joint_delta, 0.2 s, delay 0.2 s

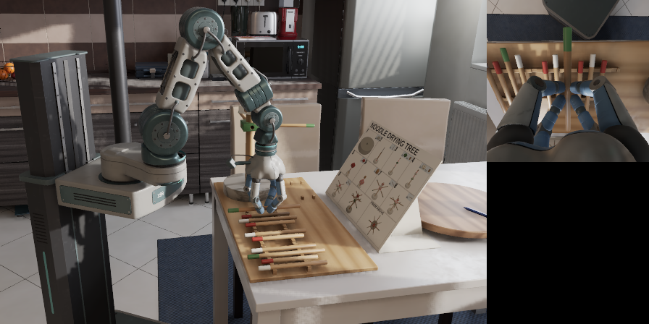R joints 19 -58 16 135 0 30 -38, 421 118 851, 1 0 -100, 23 97 0, 18, tips 0 -18 156, 18 0 156, 0 18 156, -18 0 156. Torso joints 582. Base. Camera 816 -1087 1439, -34 88 -34, 93 36 1

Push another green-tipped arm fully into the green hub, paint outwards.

R512256439486493573741485t500508496i488500494m500487494r512500494 T501 B500500500
